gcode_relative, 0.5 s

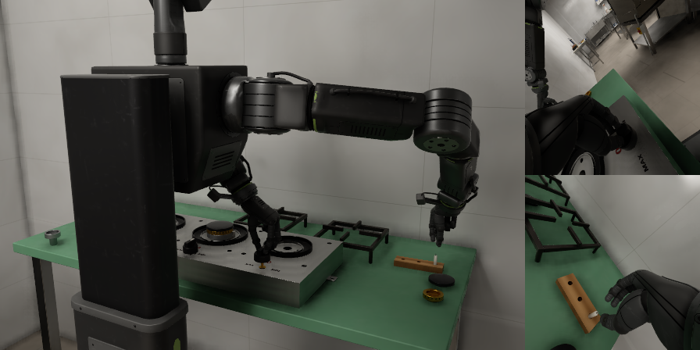R 490 -468 83, 0 0 -100, 94 35 0, 18, tips 12 24 104, 20 55 105, 5 55 105, -8 34 56, -18 33 50. L 188 -134 109, 0 0 -100, -6 100 0, 7, tips 12 -28 104, 20 -47 106, 5 -48 105, -8 -36 47, -18 -35 42. Base. Camera -734 -637 521, 86 47 -22, 48 -88 -1

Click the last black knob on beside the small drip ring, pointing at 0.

T2 G91 G1 X0.1 Y0.1 Z-12.4 A0.0 B0.0 C0.0 S0.0
